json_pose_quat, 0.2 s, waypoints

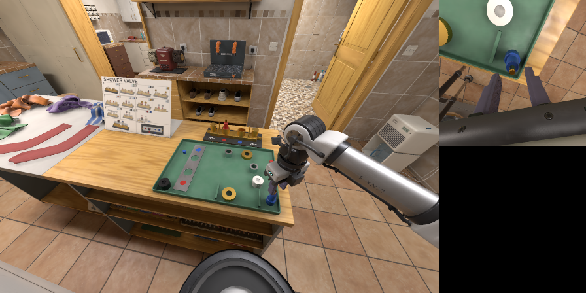R 554 -93 962, 1 0 -100, 61 -80 0, 36. Base. Camera 251 21 1380, 72 19 -67, 25 -97 0
{"arm": {"position": [0.554, -0.093, 0.962], "rotation": [0.001, 0.948, 0.319, 0.004], "gripper": 0.036}, "base": [0.000, 0.000, 0.000]}

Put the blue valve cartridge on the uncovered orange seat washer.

{"arm": {"position": [0.554, -0.093, 0.937], "rotation": [0.004, 0.947, 0.320, 0.004]}}
